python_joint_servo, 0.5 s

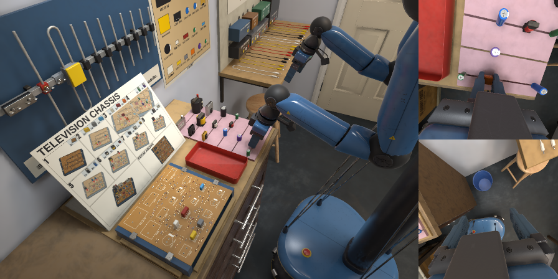R joints -10 -3 122 -3 -102 9, 456 -159 117, 30 0 -96, 0 -100 0, 94. L joints 1 -14 118 -2 -89 10, 400 233 37, 25 5 -97, 21 -98 0, 19. Torso joints 811. Base. Camera 64 842 707, 49 -53 -69, -76 -64 -4
right.servo_j([-0.179, -0.051, 2.121, -0.052, -1.774, 0.157])
right.gripper.move(0.094)
left.servo_j([0.025, -0.250, 2.056, -0.043, -1.552, 0.177])
left.gripper.move(0.019)
torso.move(0.811)
base.move(0.000, 0.000, 0.000)

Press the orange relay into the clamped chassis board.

left.servo_j([0.027, -0.245, 2.103, -0.042, -1.603, 0.174])
left.gripper.move(0.000)
